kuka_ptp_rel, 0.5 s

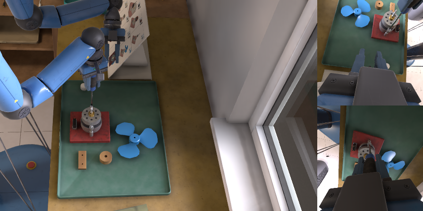R joints -42 7 104 0 -111 -75, 373 47 213, 0 0 -100, 90 45 0, 28. L joints 19 6 91 41 -108 -100, 451 196 188, 0 -67 -74, -100 0 0, 28. Torso joints 828. Base. Camera 353 -1001 1399, 16 62 -77, 99 -10 13

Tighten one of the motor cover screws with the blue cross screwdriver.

R: PTP_REL {A1 -0.08, A2 0.21, A3 -0.23, A4 0.06, A5 -0.15, A6 -62.49}
R: GRIP(0.0)
